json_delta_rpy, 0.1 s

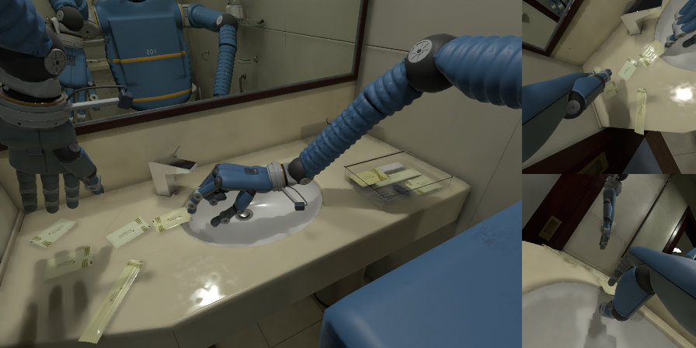R 754 90 12, 21 67 -71, 23 67 71, 33, tips 26 34 198, 27 116 199, 11 70 119, -19 65 107. L 614 382 199, -45 24 -86, -89 -21 41, 45, tips 92 -165 118, 47 -228 154, 8 -244 163, -30 -231 155. Camera 99 212 557, 76 -36 -54, -45 -89 -4

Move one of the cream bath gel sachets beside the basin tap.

{"right": {"position": {"x": 4.7, "y": 13.8, "z": -2.0}}}
